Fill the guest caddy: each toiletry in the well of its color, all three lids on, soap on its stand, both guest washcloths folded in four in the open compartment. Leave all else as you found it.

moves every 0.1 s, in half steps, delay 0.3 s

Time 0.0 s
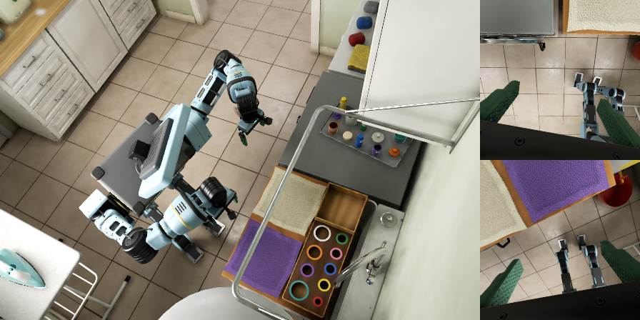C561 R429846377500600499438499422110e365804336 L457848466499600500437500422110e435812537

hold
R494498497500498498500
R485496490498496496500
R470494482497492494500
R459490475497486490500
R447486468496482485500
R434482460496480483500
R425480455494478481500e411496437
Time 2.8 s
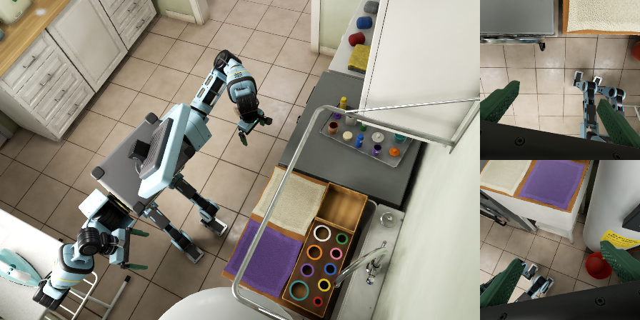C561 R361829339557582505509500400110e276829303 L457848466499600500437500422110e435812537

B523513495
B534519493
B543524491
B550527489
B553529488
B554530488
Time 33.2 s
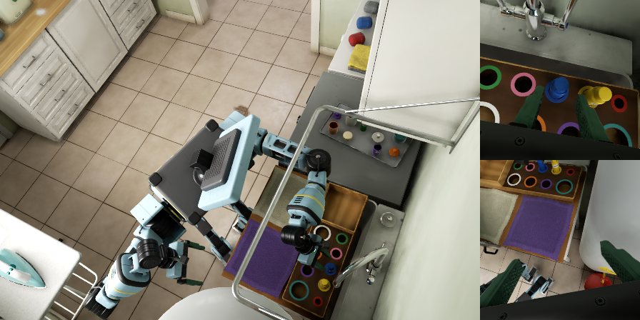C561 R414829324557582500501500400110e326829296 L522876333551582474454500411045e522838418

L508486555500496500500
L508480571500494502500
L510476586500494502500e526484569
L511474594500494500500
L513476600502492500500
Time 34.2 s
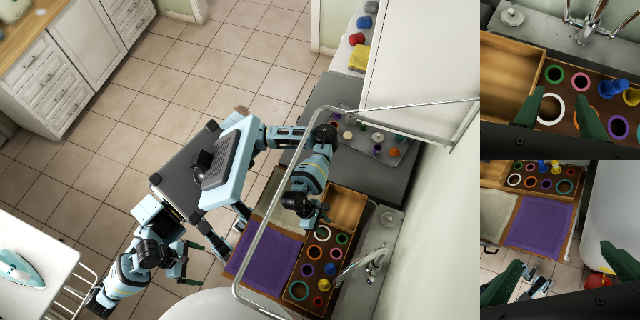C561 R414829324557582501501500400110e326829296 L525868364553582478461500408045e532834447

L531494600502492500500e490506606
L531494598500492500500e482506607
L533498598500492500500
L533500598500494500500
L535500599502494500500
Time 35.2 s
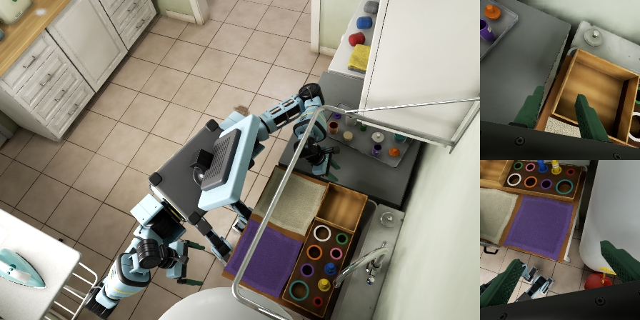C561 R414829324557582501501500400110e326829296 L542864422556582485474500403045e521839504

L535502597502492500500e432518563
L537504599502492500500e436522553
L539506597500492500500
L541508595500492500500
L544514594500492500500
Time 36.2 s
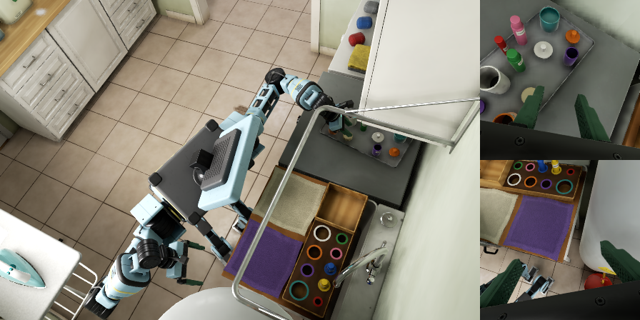C561 R414829324557582501501500400110e326829296 L561867472557582492487499401045e486848535

L535518550e498506500
L526514535502496500500e500504502
L515510524
L509504511
hold
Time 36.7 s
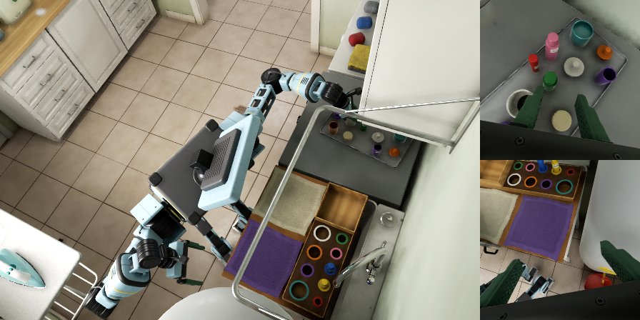C561 R414829324557582500501500400110e326829296 L575873494557582495492499400045e482849537

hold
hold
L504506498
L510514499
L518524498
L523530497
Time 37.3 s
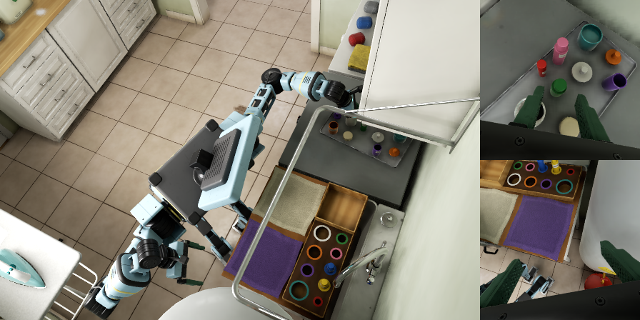C561 R414829324557582500501500400110e326829296 L577875497557582496493500400045e482849537

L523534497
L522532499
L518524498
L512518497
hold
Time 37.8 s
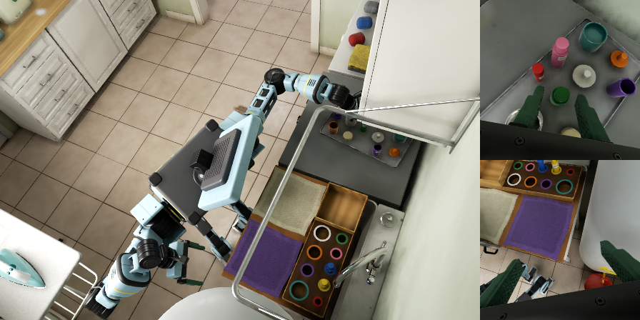C561 R414829324557582500501500400110e326829296 L582881496557582496493500400045e485848536

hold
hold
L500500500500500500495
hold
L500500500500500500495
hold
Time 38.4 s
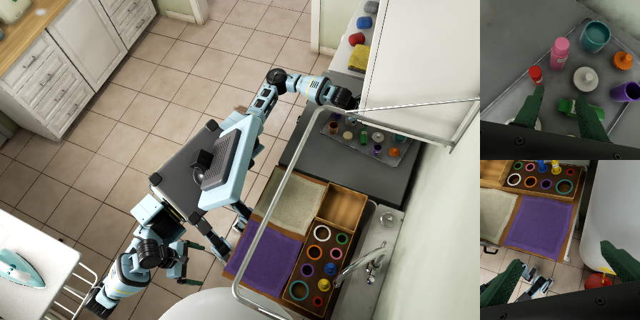C561 R414829324557582500501500400110e326829296 L585885496557582496493500400045e486848535

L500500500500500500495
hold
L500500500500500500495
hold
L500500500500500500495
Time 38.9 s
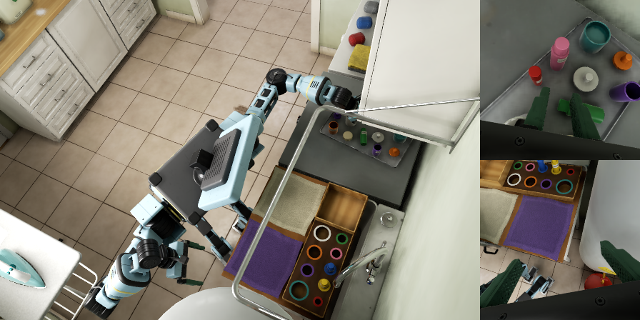C561 R414829324557582500501500400110e326829296 L585885496557582496493500400030e486848535

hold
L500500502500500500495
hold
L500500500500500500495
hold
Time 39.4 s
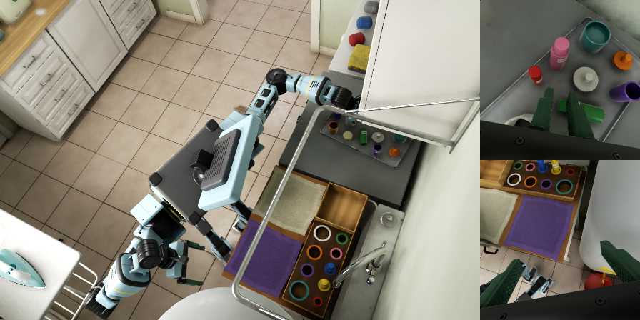C561 R414829324557582500501500400110e326829296 L585885496557582496493500400020e486848535

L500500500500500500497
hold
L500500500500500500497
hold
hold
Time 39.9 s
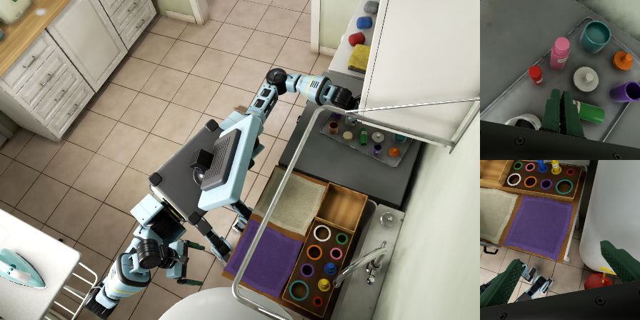C561 R414829324557582500501500400110e326829296 L585885496557582496493500400003e486848535

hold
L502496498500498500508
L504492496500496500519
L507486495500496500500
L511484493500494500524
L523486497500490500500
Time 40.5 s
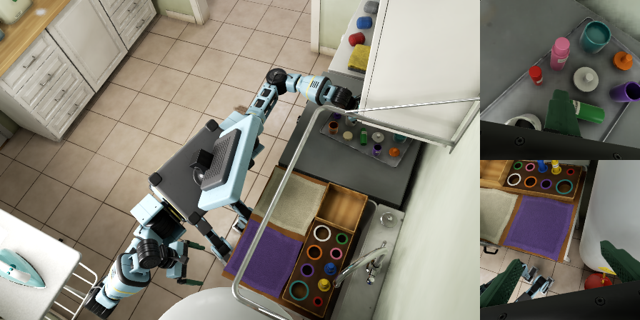C561 R414829324557582500501500400110e326829296 L585885496557582497494500400000e487848535

L534490500500486500515
L542496505500486500500
L541500509500486500506
L533502510500488500500
L521500506500492500500
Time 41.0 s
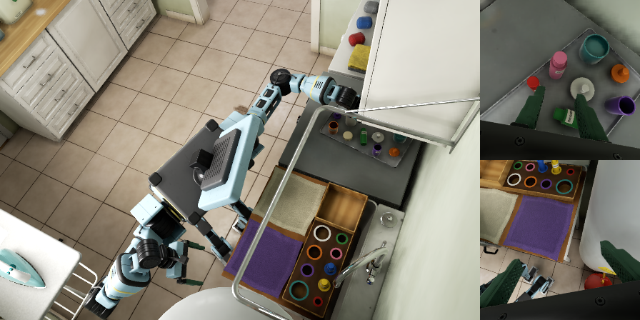C561 R414829324557582500501500400110e326829296 L590882495557582501502500400048e492847532

L510500503
L504500500
hold
hold
L504508500500500500496
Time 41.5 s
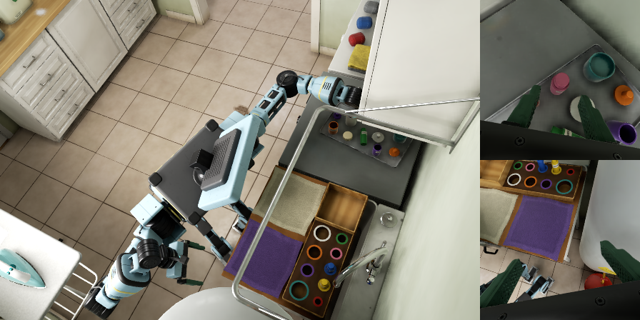C561 R414829324557582500501500400110e326829296 L598882497556582506511500401054e498846528

L510516501
L518524502500500500496
L522532502
L522534502
L522532502
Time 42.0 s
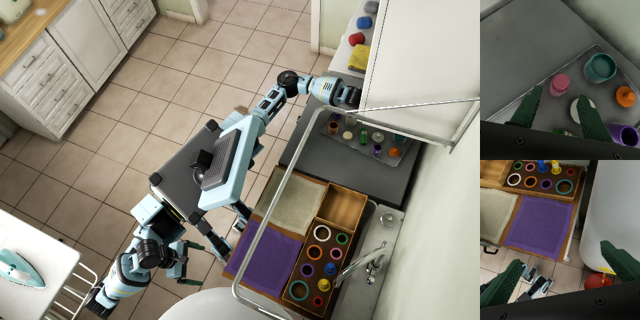C561 R414829324557582500501500400110e326829296 L599883497556582506511500401050e499845528

L518526502
L512518501
L506508501
L502502500
hold
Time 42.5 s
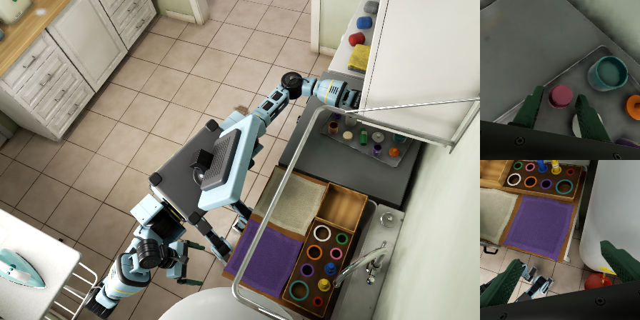C561 R414829324557582500501500400110e326829296 L604891498556582506511500401046e503845525

L500500500500500500496
hold
L500500500500500500496
L500500500500500500496
L500500500500500500496
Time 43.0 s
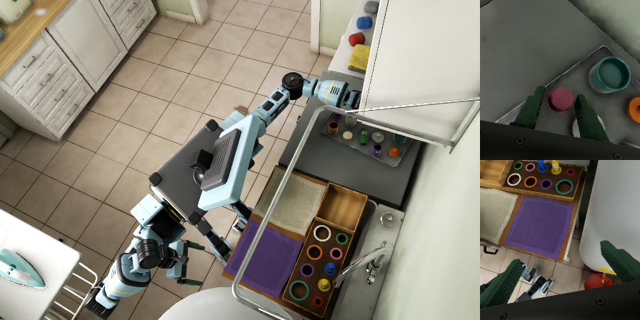C561 R414829324557582500501500400110e326829296 L606893498556582506511500401042e503845524

L500500500500500500496
L500500500500500500496
L500500500500500500496
L500500500500500500496
L500500500500500500496
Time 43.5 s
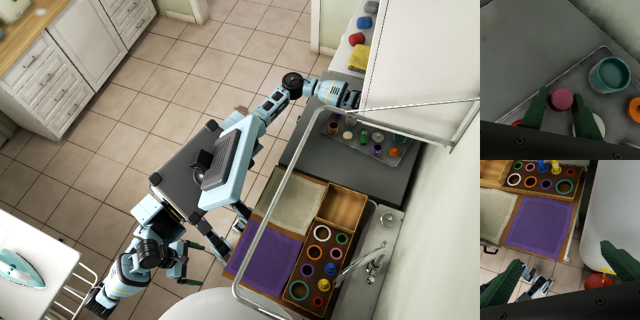C561 R414829324557582500501500400110e326829296 L606893498556582506511500401032e503845524

hold
L500500500500500500496
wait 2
L500488500
L500474500
L500458500
L500444500e502502500
L498430498e504502498
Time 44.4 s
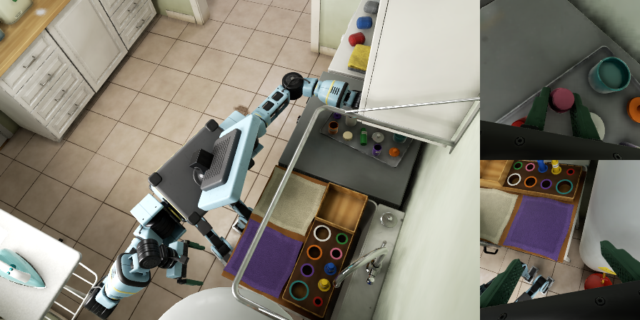C561 R414829324557582500501500400110e326829296 L606892498556582506511500401029e503845524

L495422491e507498495
L483426472500504500500e506496497
L469440450500508500500e502500498
L455464433500510500500
L449484420500512500500
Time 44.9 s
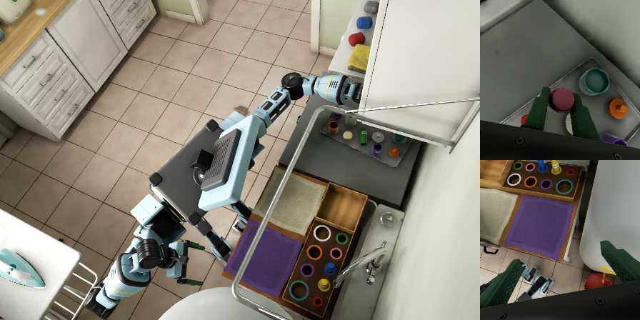C561 R414829324557582500501500400110e326829296 L605878497557582506511500401029e504845523

L447494413500512500500
L448496412500512500500
L448498408500512502500
L452498408498512502500
L454498408498512500500
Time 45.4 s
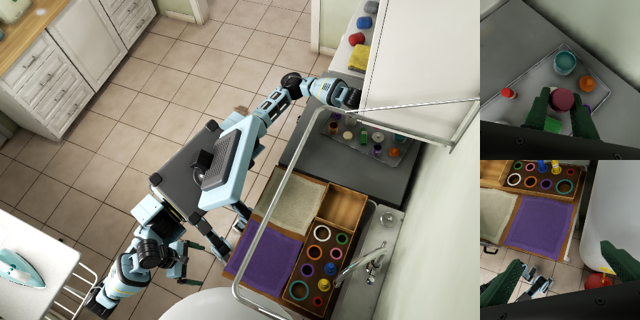C561 R414829324557582500501500400110e326829295 L593866478557582501501500400029e504845524

L454498406500512500500
L457500404500512500500
L459500405500512500500
L458498407500512500500
Re502500500 L458498407500512502500e536484452
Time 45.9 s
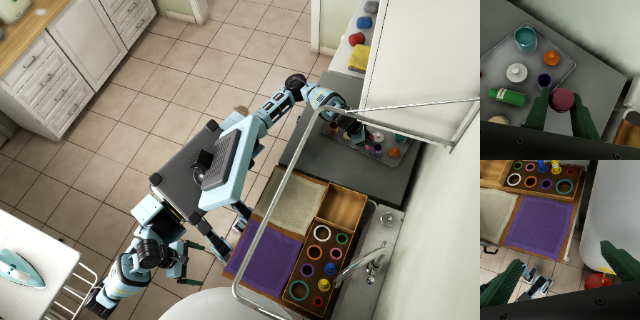C561 R414829324557582500501500400110e326829295 L580866453557582494490500400029e509843519

L456500406500512502500
L459498405500510500500
L459502405500510500500
L458500407498512500500
L458500407498512500500e528484429
